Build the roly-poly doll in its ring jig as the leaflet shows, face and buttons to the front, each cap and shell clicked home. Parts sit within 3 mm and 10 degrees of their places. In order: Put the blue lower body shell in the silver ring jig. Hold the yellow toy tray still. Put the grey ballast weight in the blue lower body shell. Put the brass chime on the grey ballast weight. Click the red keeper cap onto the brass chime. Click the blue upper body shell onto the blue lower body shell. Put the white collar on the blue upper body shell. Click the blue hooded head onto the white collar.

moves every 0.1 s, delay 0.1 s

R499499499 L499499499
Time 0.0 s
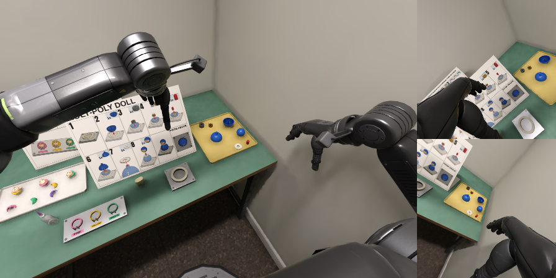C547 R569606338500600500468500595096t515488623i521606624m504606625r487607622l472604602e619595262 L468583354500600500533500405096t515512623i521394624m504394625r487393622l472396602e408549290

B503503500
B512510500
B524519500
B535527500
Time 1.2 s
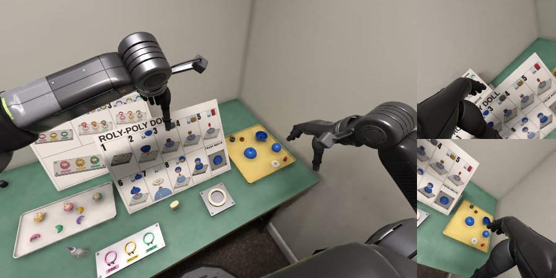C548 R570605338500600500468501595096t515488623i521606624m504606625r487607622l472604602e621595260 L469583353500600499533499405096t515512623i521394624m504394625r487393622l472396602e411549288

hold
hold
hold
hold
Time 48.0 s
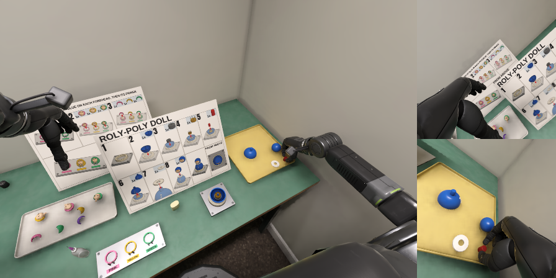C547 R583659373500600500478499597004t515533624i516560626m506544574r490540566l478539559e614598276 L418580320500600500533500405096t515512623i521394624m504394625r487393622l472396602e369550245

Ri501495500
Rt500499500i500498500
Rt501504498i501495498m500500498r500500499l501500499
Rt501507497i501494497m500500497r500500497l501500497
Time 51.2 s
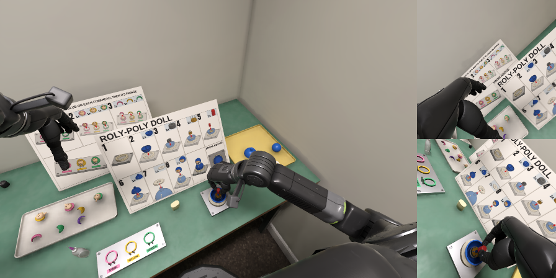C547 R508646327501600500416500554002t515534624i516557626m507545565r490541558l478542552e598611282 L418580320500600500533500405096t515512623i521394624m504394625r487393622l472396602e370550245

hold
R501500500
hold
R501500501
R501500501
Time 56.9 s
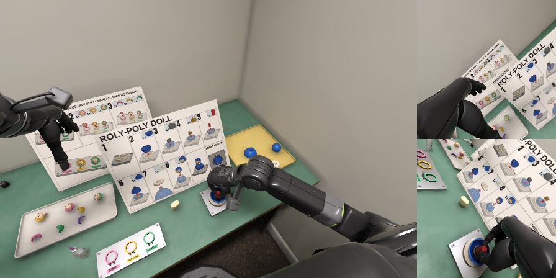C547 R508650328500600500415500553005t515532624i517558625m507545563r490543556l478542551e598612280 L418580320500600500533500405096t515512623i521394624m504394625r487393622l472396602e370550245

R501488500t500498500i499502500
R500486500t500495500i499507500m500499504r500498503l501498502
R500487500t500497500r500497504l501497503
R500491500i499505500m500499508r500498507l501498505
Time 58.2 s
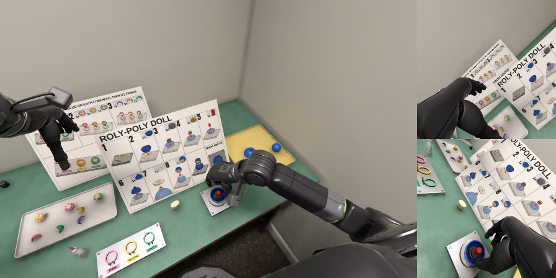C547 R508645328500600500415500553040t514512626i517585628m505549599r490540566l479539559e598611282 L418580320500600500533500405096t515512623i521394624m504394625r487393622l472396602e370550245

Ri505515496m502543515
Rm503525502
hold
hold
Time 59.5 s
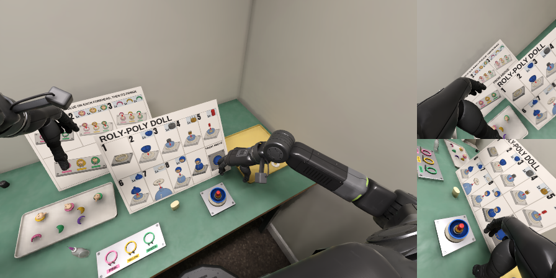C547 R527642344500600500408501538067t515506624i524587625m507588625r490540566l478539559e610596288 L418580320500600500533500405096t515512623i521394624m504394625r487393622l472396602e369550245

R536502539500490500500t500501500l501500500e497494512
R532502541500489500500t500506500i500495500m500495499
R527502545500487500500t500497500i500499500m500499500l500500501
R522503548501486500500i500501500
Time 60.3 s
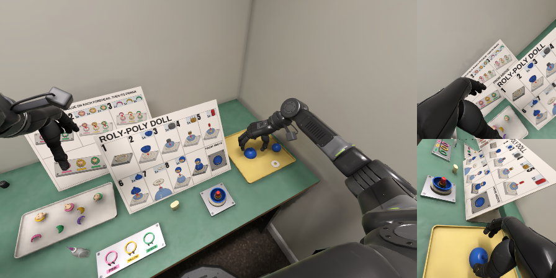C547 R546646378500600499400500508064t515508625i524586625m506586625r490540566l478539560e593594308 L418580320500600500533500405096t515512623i521394624m504394625r487393622l472396602e369550244

R502510506
hold
R501499499501500500500
hold
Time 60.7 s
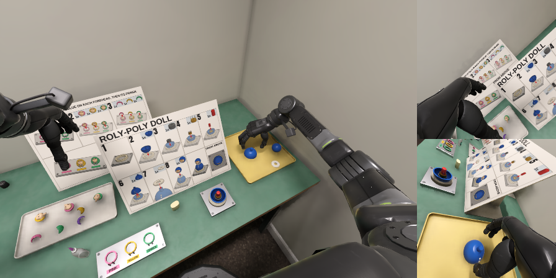C547 R547649381500600499400500504064t515508625i524586625m506586625r490540566l478539560e590594310 L418580320500600500533500405096t515512623i521394624m504394625r487393622l472396602e370550244

hold
R499506499
R499513498
R499517498
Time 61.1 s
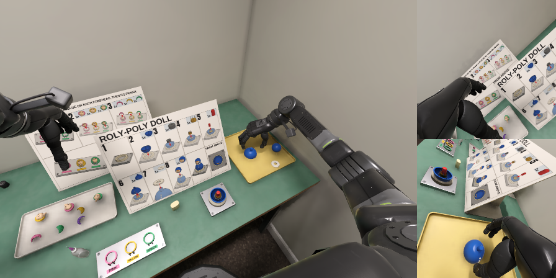C547 R547651381500600499400500504064t515508625i524586625m506586625r490540566l478539560e589595310 L418580320500600500533500405096t515512623i521394624m504394625r487393622l472396602e369550244

R499516498
R500515499
R500514499
R500509499
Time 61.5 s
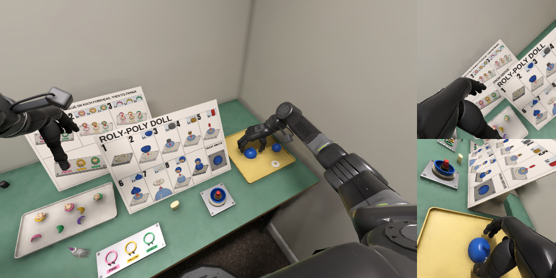C547 R547658381500600499400500504064t515508625i524586625m506586625r490540566l478539560e587597310 L418580320500600500533500405096t515512623i521394624m504394625r487393622l472396602e369550244

hold
hold
hold
Rt500505500i500494500m500494500
Rt500510500i500489500m500489500
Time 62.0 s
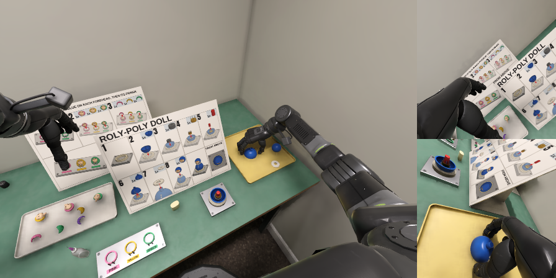C547 R547660381500600499400500504062t515509625i524585625m506585626r490540566l478539560e586597310 L418580320500600500533500405096t515512623i521394624m504394625r487393622l472396602e369550244

Rt500511500i500488500m500488500
Rt500510500i500493500m500494500
Rt500502499i500499499m500498499
Rt501511498i499496499m500495498r500500498l501501498
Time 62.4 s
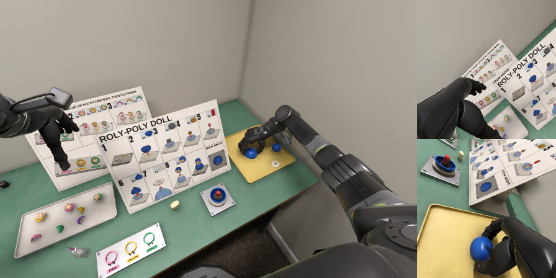C547 R547660381500600499400500504047t515515625i524577625m506577626r490540566l478539560e587597310 L418580320500600500533500405096t515512623i521394624m504394625r487393622l472396602e370550244

Rt502520496i499491498m500490497r500500497
Rt502523496i499489499m500489497l501500497
Rt501523496i499487499m499487497r500500497l500500497
Rt501523495i499487498r500500497
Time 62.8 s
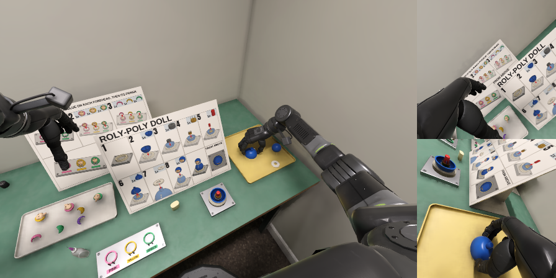C547 R547660381500600499400500504044t515517624i524576625m506576625r490540562l479539557e587597310 L418580320500600500533500405096t515512623i521394624m504394625r487393622l472396602e370550244

Rl500500498
Rr500500497l501501498
hold
R500497499r500501497l500501498
R499489497500502500500
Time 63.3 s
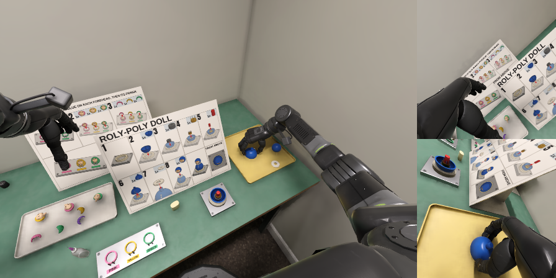C547 R547660381500600499400500504043t515517624i524575625m506575625r491540559l479540554e587597310 L418580320500600500533500405096t515512623i521394624m504394625r487393622l472396602e370550244

R499479493500506500500i498489498r499501498l500500498
R498476484500516499500
R495478474500525500500
R492485464500530500500r500502499l500501499
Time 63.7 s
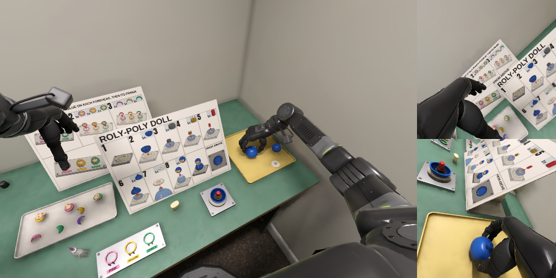C547 R546653377501600499402501518043t515517624i524575625m506575625r490541557l479541552e598597301 L418580320500600500533500405096t515512623i521394624m504394625r487393622l472396602e370550244

R490489461500531501500
R486492461500531501500
R483493464500531501500
R478493464500531500500
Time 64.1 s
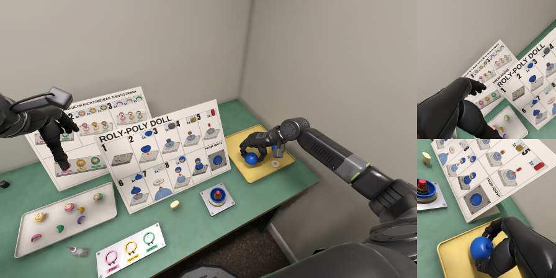C547 R543649364501600500415501553043t515517624i524575625m505575625r490543556l478542551e608596291 L418580320500600500533500405096t515512623i521394624m504394625r487393622l472396602e369550245

R474493464500532500500
R469492463500532500500
R466491464500533500500
R464492466500532500500
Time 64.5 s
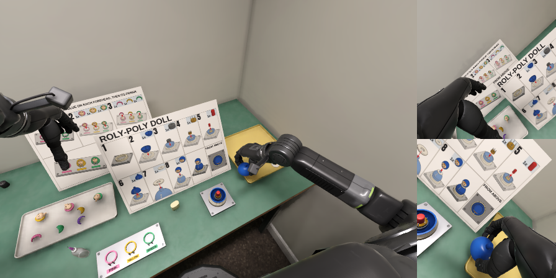C547 R532646348500600500449500586043t515517624i524575625m505575625r490543556l478542551e605606279 L418580320500600500533500405096t515512623i521394624m504394625r487393622l472396602e369550245

R463492467500532500500
R463493469499532500500
R464494470499532499500
R468500474499531499500
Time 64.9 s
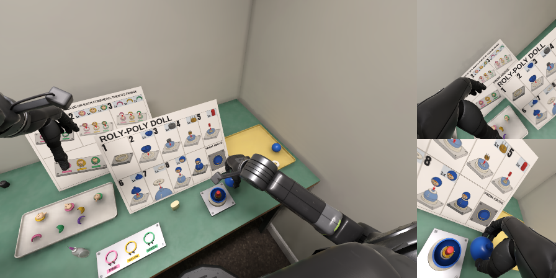C547 R518644335499600500490500600043t515517624i524575625m505575625r490543556l478542551e583623274 L418580320500600500533500405096t515512623i521394624m504394625r487393622l472396602e370550245

R475507479499529499500t500523495m501488497
R484514486499523499500
R492516493500515499500
R498512497500508499500
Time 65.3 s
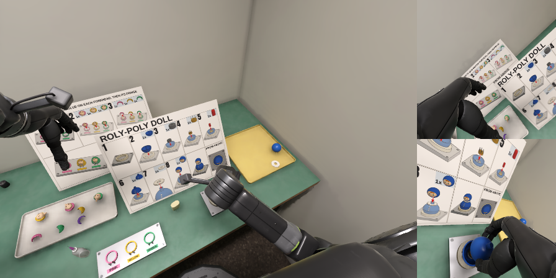C547 R510647328500600500526500597044t514517624i524575625m507576626r490543556l478542551e568629269 L418580320500600500533500405096t515512623i521394624m504394625r487393622l472396602e370550245

hold
hold
hold
R500499500
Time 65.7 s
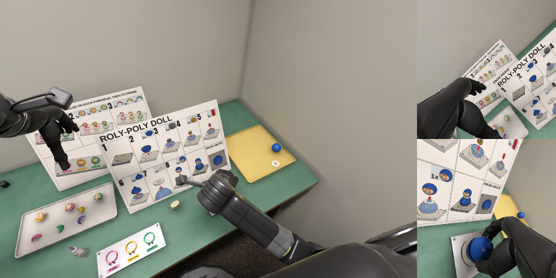C547 R509649328500600500530500595044t514516624i524575626m507576626r490543556l478542551e566629268 L418580320500600500533500405096t515512623i521394624m504394625r487393622l472396602e370550245

R499500500
hold
R500502500
R500503500t503524495
R501505500
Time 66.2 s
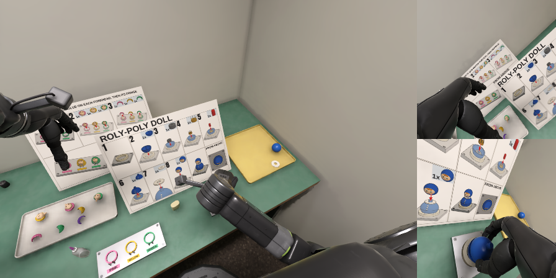C547 R509649328500600500530500595044t514516624i524575626m507576626r490543556l478542551e566629268 L418580320500600500533500405096t515512623i521394624m504394625r487393622l472396602e370550245

R501505500
R501505500
R501504500
hold
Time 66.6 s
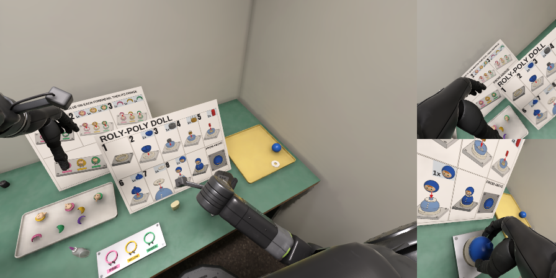C547 R509651328500600500530500595044t515516624i524575626m507576626r490543556l478542551e567629267 L418580320500600500533500405096t515512623i521394624m504394625r487393622l472396602e370550245

R501499500
hold
hold
hold
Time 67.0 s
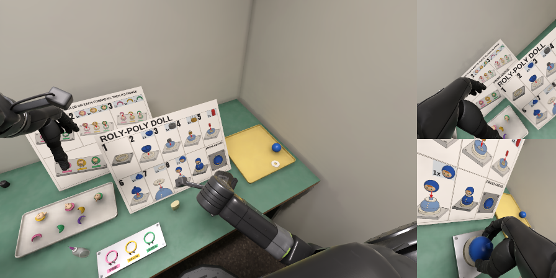C547 R509651328500600500530500595044t515516624i524575626m507576626r490543556l478542551e567629267 L418580320500600500533500405096t515512623i521394624m504394625r487393622l472396602e370550245

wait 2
R501503500
R501507500
R501509500
R501512500
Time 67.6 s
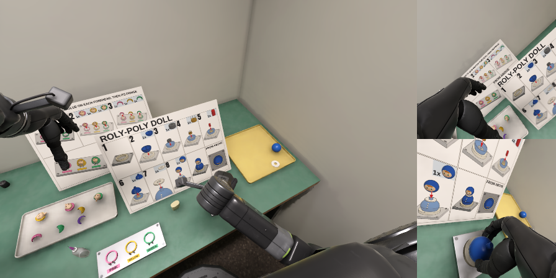C547 R509652328500600500530499595045t515516624i524575625m507576625r490543556l478542551e567629267 L418580321500600500533500405096t515512623i521394624m504394625r487393622l472396602e370550245

R501512500499500500500
hold
hold
R501506499
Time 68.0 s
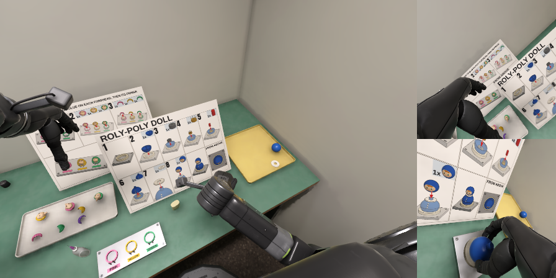C547 R509652329500600501530499595045t514515624i524575625m507575625r490543556l478542551e567629267 L418580321500600500533500405096t515512623i521394624m504394625r487393622l472396602e370550246

R501503499
R501499499
R501496499
hold
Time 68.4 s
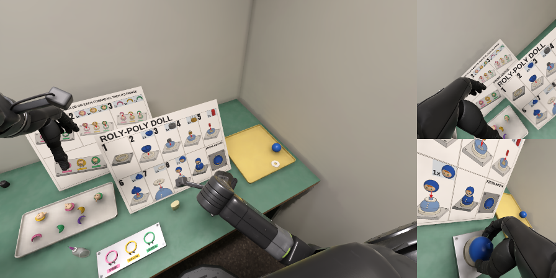C547 R509651328500600500530500595045t515516624i524575625m507575626r490543556l478542551e566629267 L418580320500600500533500405096t515512623i521394624m504394625r487393622l472396602e370550245

R501497500
hold
hold
hold
hold
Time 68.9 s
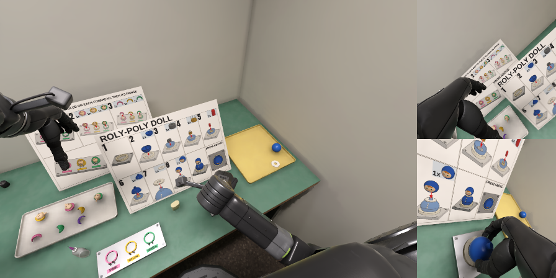C547 R509651328500600500530500595045t515516624i524575625m507575626r490543556l478542551e566629267 L418580320500600500533500405096t515512623i521394624m504394625r487393622l472396602e370550245

hold
R500499500
R500499501
R500500501
R501501500
R501501500
hold
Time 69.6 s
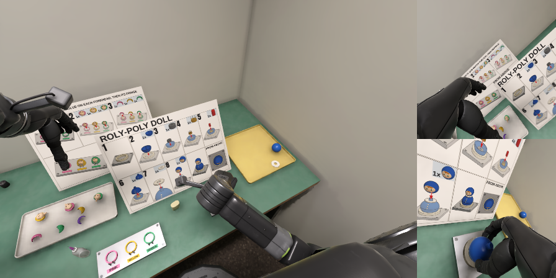C547 R509651328500600500530500595045t515516624i524575625m507575626r490543556l478542551e566629267 L418580320500600500533500405096t515512623i521394624m504394625r487393622l472396602e370550245

hold
R500500500t501518497i499491498m499490497
Rt500506499i500497499m500497499
Rt500499500i500501500m500501500
R501498500t500499500i500501500
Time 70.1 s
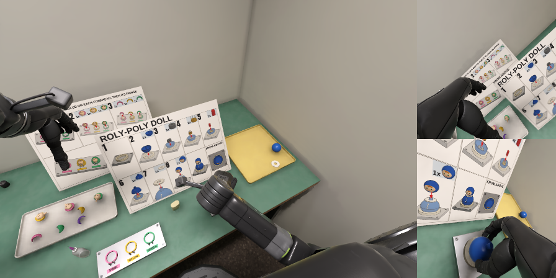C547 R509652328500600500530500595046t515515624i524575625m506576625r490543556l478542551e566629267 L418580320500600500533500405096t515512623i521394624m504394625r487393622l472396602e370550245

R501492500t500499500i500502500m500502500
R501484500t500498500i500502500m500502500
R501478500t500495500i500507500m500506500r500499501l500499501
R501476499t500494500i500509500m500508500r500499502
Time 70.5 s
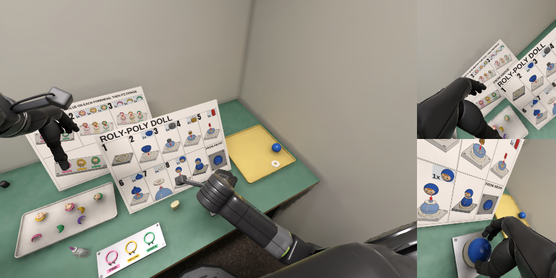C547 R509648328500600500530500595051t514512624i524578625m506578626r490543556l478542551e565629268 L418580320500600500533500405096t515512623i521394624m504394625r487393622l472396602e370550245

R501478500r500498506l500498505
R501483500r500499504l501499504e496498510
R501490500t501500500l501498504
Rr500498503l501499504
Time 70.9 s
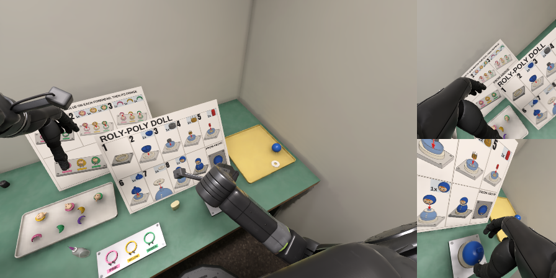C547 R509640328500600500530500595064t514507624i524586625m506586626r490541561l478540555e563629272 L418580320500600500533500405096t515512623i521394624m504394625r487393622l472396602e370550245

Rr500498503
Rr500499503
Rr500500502
hold
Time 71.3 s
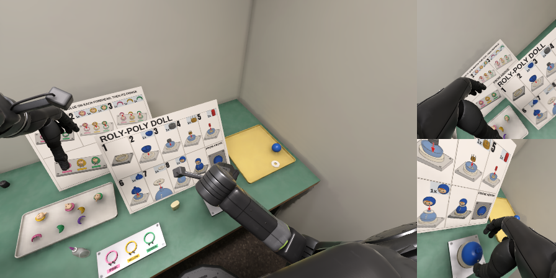C547 R509640328500600500530500595063t515508624i524586625m506586626r490539565l479539559e563629272 L418580320500600500533500405096t515512623i521394624m504394625r487393622l472396602e370550245

Rr500501501
Rr500501501l500500501
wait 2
Rt500499500i499501500m500499500
Rt500495501i498506501m499488496
Rt500488501i495513501m498470481
Rt500484499i494515499m499464463
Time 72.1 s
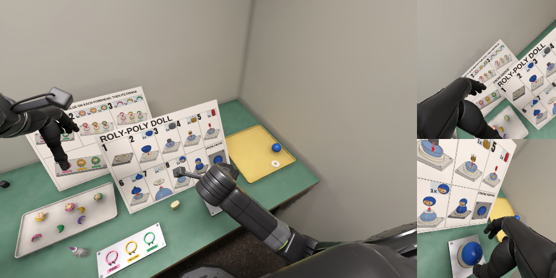C547 R509640328500600500530500595065t515504625i523591626m506578623r490540566l479539560e563629272 L418580320500600500533500405096t515512623i521394624m504394625r487393622l472396602e370550245

Rt500486498i493512497m501473461
Rm501488473
hold
Rm501499493
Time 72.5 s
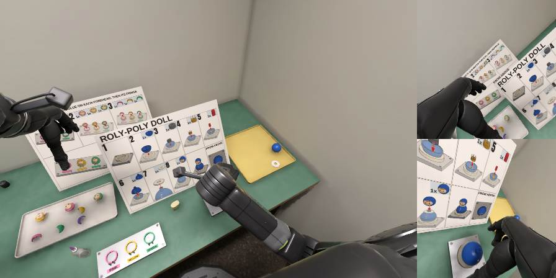C547 R509640328500600500530500595070t515488623i515603624m506544579r490540566l479539560e563629272 L418580320500600500533500405096t515512623i521394624m504394625r487393622l472396602e370550245

hold
R506497503500501500500t500505501i500494501m500500497
R514494508500502500500t500510501i500489501
R526495516500504500500t500513501i500489500
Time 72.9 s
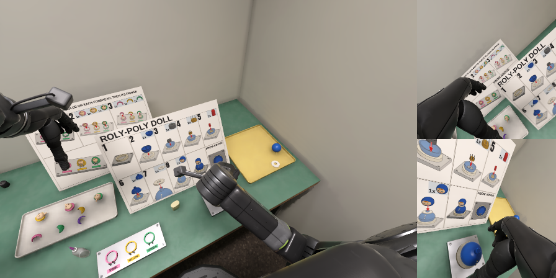C547 R511639329500600500531500595062t515493624i515596626m506543575r490540566l479539560e564629272 L418580320500600500533500405096t515512623i521394624m504394625r487393622l472396602e370550245

R538503523500506500500t500511498i500493498
R546510527500508500500t500511493i500492490
R550513529500509500500t500512485i501489483e530493499
R551512530500509500500t501511485i501490485
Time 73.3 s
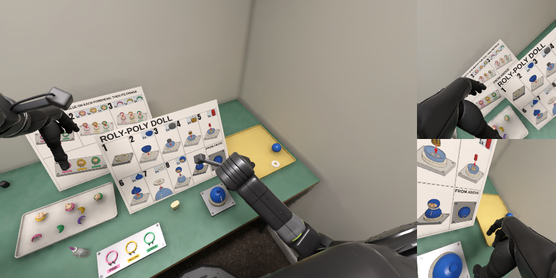C547 R527642340500600499541501591038t515510617i515582616m506543575r490540566l479539560e573627272 L418580320500600500533500405096t515512623i521394624m504394625r487393622l472396602e370550245

R550512530501509500500t500505494i500499498
R550512530501510500500t500508497i500494499m500500498r500500499l500501499
R549513529501510500500t500501498i500499498m500500499r499500500
R549513529500510500500t500501497i500498496e517492504
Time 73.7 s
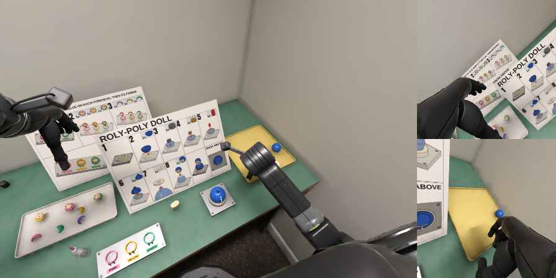C547 R546647352500600500552501585026t516519609i516575610m506544573r490540565l479539559e581624272 L418580320500600500533500405096t515512623i521394624m504394625r487393622l472396602e370550245

R549513529500509500500t500501499i500499498e516491506
R548512529501509500500t501514495i502486494m500500498r500500498l500500498e514492508
R547514528501509500500t500500499i500500499m500500501r500500501l500500501
R539516523501508500500
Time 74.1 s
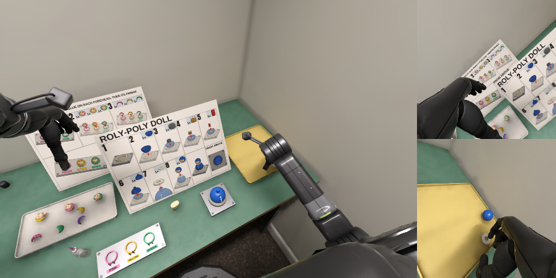C547 R565652364499600500562501578015t516525605i517568605m506543573r490540565l478540558e587621275 L418580320500600500533500405096t515512623i521394624m504394625r487393622l472396602e369550245

R526518515501506499500
R512515507501504499500
R504508502
hold
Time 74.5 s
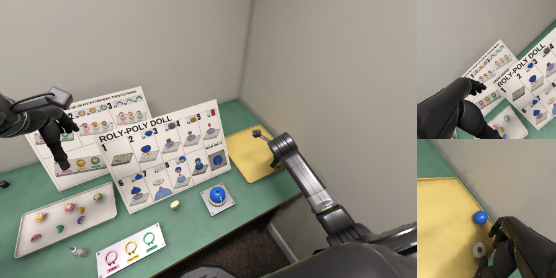C547 R572658368500600500567500574027t516518606i516576607m506543574r490540566l478540560e586620276 L418580320500600500533500405096t515512623i521394624m504394625r487393622l472396602e369550245

R500499499500500500500
hold
R500500499
R499506499
R499512498
R499513498
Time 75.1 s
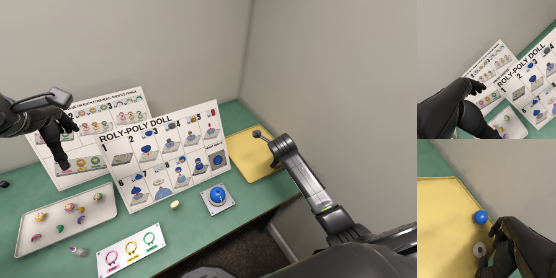C547 R572660368500600500567500574027t516518606i516576607m506543574r490540566l478540560e586621276 L418580320500600500533500405096t515512623i521394624m504394625r487393622l472396602e370550245

R500511499
R500509499
R500507499
R500504499
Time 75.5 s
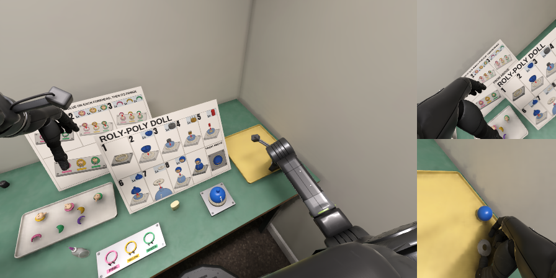C547 R572665367500600500567500574027t516518606i516576607m506543574r490540566l478540560e585621275 L418580320500600500533500405096t515512623i521394624m504394625r487393622l472396602e370550245

hold
hold
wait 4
R499499499
hold
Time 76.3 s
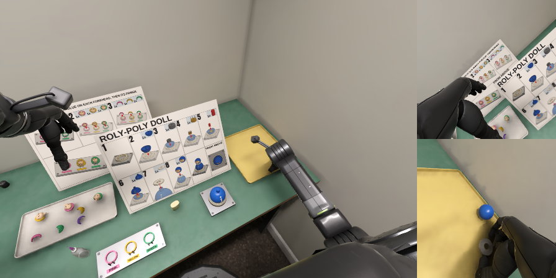C547 R572665367500600500567500574027t516518606i516576607m506543574r490540566l478540560e585621275 L418580320500600500533500405096t515512623i521394624m504394625r487393622l472396602e370550245

Rt501499500
hold
hold
R500492500
R500485500t499500500
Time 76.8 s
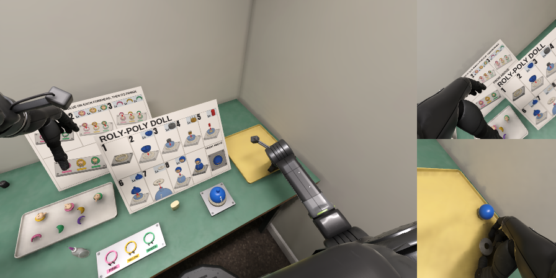C547 R572665367500600500567500574027t517517606i516576607m506543574r490540566l478540560e585621275 L418580320500600500533500405096t515512623i521394624m504394625r487393622l472396602e370550245

R501480500
R501482499
R500488499
hold
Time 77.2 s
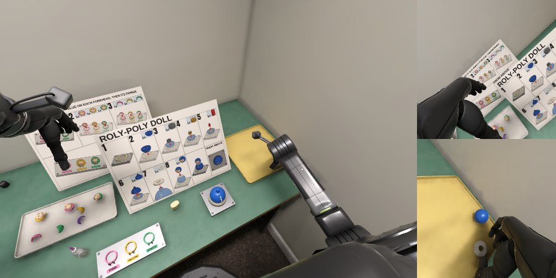C547 R572658367500600500567500574027t516517606i516576607m506543574r490540566l478540560e586621276 L418580320500600500533500405096t515512623i521394624m504394625r487393622l472396602e370550245

hold
R500499500
hold
hold
R501499501
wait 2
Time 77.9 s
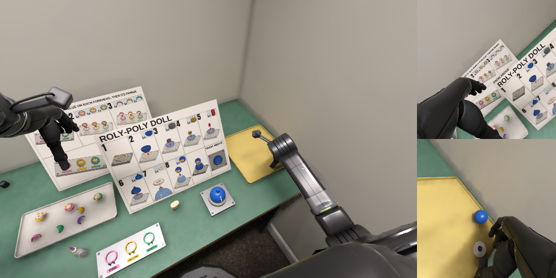C547 R572658368500600500567500574027t516517606i516576607m506543574r490540566l478540560e586621276 L418580320500600500533500405096t515512623i521394624m504394625r487393622l472396602e370550245

R500500500
hold
hold
R499506499
R499512499
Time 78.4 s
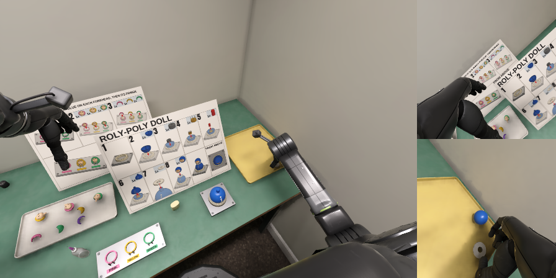C547 R572659368500600500567500574027t516517606i516576607m506543574r490540566l478540560e586621276 L418580320500600500533500405096t515512623i521394624m504394625r487393622l472396602e370550245

R500514499e500500499
R500511500
R501509500
R500508499
